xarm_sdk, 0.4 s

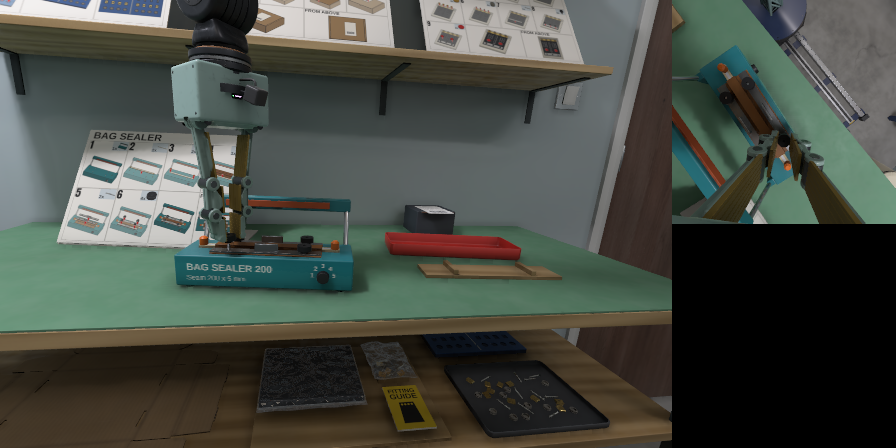R 649 -435 108, 0 0 -100, 74 67 0, 22. Base. Camera 540 101 237, -14 -96 -23, -99 13 4
arm.set_servo_cartesian([649.0, -434.9, 107.8, -179.8, 0.0, 131.8])
arm.set_gripper_position(108)
base.move(0.0, 0.0, 0.0)

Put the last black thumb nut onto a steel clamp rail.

arm.set_servo_cartesian([648.9, -434.9, 98.9, -179.8, 0.1, 132.3])
arm.set_gripper_position(81)
base.move(-0.2, 0.0, 0.0)
